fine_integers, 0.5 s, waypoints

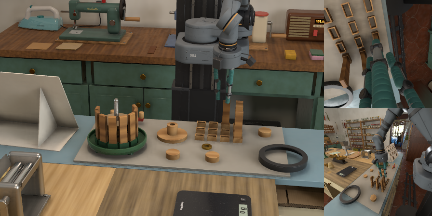R 373 110 144, -14 0 -99, -86 -49 12, 32. Camera 2239 97 894, -91 -11 -40, -12 99 1
37327,10955,14416,26488,-15394,-1867,3167

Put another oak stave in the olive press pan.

37056,10905,12246,26481,-15410,-1879,866
